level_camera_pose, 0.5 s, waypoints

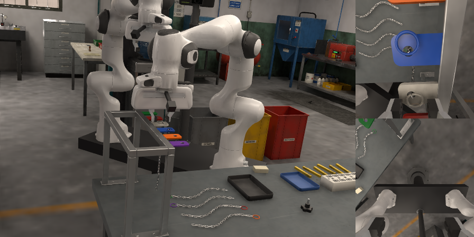R -105 195 1533, 0 100 0, -89 0 46, 80. L -22 370 1204, 0 100 -1, -95 0 -32, 32. Camera 667, 3 29 96, 100 -9 0
R474549633500600500411500546080 L494593551500600499405500468032

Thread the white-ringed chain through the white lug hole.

L498575556500600499405500468032
